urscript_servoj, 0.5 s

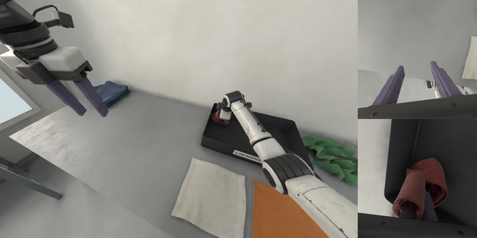R joints 54 5 -27 50 9 -68 120, 749 -201 72, 58 -9 -81, -79 17 -58, 5. L joints 114 64 -82 114 106 -106 54, 399 290 343, 15 -1 -99, 1 -100 1, 60. Torso joints 391. Base. Head 6 43. Camera 153 8 565, 73 7 -68, 10 -100 0
servoj([0.9472, 0.0850, -0.4631, 0.8796, 0.1508, -1.1813, 2.1027]) # right
rq_move(244) # right
servoj([1.9904, 1.1136, -1.4340, 1.9954, 1.8520, -1.8513, 0.9437]) # left
rq_move(136) # left
set_torso([0.391])
set_base([0.000, 0.000, 0.0000])
set_head([0.0989, 0.7500])

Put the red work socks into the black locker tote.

servoj([0.8564, 0.1451, -0.5076, 1.0691, 0.1228, -1.1650, 2.1659]) # right
rq_move(242) # right
set_head([0.1007, 0.7491])
